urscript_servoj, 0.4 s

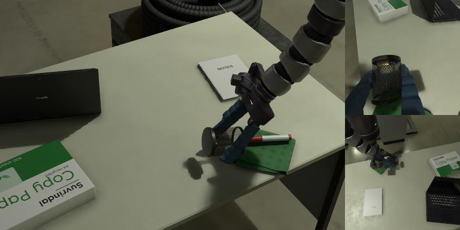R joints 29 24 26 26 73 9 0, 517 -227 61, 59 26 -76, 47 -88 7, 85. Torso joints 315. Camera 373 873 1127, 18 -72 -67, -97 -26 2
servoj([0.4987, 0.4121, 0.4462, 0.4475, 1.2746, 0.1520, 0.0000])
rq_move(68)
set_torso([0.315])

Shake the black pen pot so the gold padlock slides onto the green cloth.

servoj([0.6576, 0.4455, 0.2586, 0.4261, 1.2210, 0.2342, 0.2956])
rq_move(89)
